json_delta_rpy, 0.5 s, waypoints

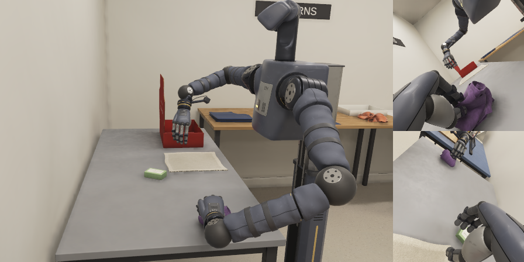R 367 -280 153, 0 0 -100, 26 97 0, 44, tips 15 18 124, 21 76 125, 4 76 126, -13 76 121, -28 79 110. L 341 230 47, -7 -70 -71, 7 70 -71, 2, tips 15 -36 124, 22 -53 126, 3 -53 128, -13 -47 122, -28 -49 109. Base. Camera 581 1211 586, -17 -95 -25, -99 17 3

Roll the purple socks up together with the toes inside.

{"right": {"position": {"x": -0.1, "y": 13.5, "z": -0.6}, "grip": 1.00, "thumb": {"thumb_x": -0.1, "thumb_y": -29.5, "thumb_z": -1.6}, "index": {"index_x": 0.1, "index_y": 28.9, "index_z": -0.7}, "middle": {"middle_x": 0.0, "middle_y": 29.8, "middle_z": -0.8}, "ring": {"ring_x": 0.0, "ring_y": 30.4, "ring_z": 0.5}, "little": {"little_x": 0.0, "little_y": 25.4, "little_z": -7.3}}, "left": {"position": {"x": 0.4, "y": 9.3, "z": 10.9}, "rotation": {"roll": 0.3, "pitch": 0.1, "yaw": -0.1}, "grip": 0.41, "thumb": {"thumb_x": 0.2, "thumb_y": 16.3, "thumb_z": 0.5}, "index": {"index_x": -1.4, "index_y": -20.7, "index_z": -1.7}, "middle": {"middle_x": 0.8, "middle_y": -20.1, "middle_z": -3.5}, "ring": {"ring_x": 0.0, "ring_y": -23.6, "ring_z": -0.1}, "little": {"little_x": -0.1, "little_y": -23.6, "little_z": 1.1}}, "base": {"forward": -0.1, "left": 0.0, "turn_left": -0.1}}
